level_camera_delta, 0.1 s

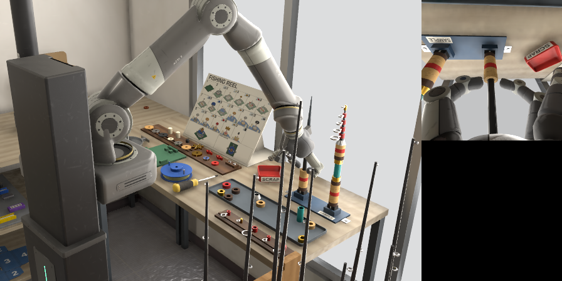R 328 742 1495, 31 89 33, -63 -7 77, 31, tips 0 -29 158, 30 124 158, 0 26 160, -30 123 159. Base. Camera 856, 1 39 92, 100 -1 0

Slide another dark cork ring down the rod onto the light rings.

R492497493500500500501t500499500i500501499m500500500r500501500 B500500500
